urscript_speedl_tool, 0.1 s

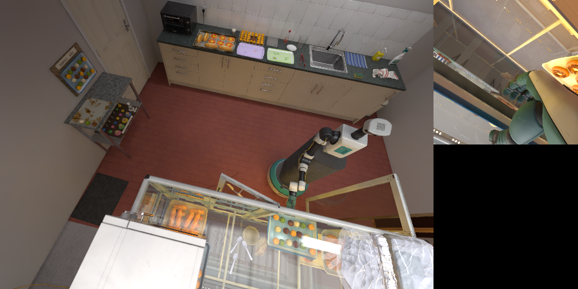R 723 1481 122, -19 -46 -87, -10 89 -45, 62, tips 15 8 125, 21 85 125, 4 85 125, -12 86 122, -28 88 109. Base. Camera 1612, 5 89 44, 100 -6 0

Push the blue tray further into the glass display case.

speedl(in_tool([-0.007, 0.031, 0.051, -0.09, 0.00, 0.05]), a=5)
rq_move(90)
set_thumb([0.000, 0.000, 0.000])
set_index([0.000, 0.000, 0.000])
set_middle([0.000, 0.000, 0.000])
set_ring([0.000, 0.000, 0.000])
set_little([0.000, 0.000, 0.000])
set_base([0.000, 0.000, 0.00])
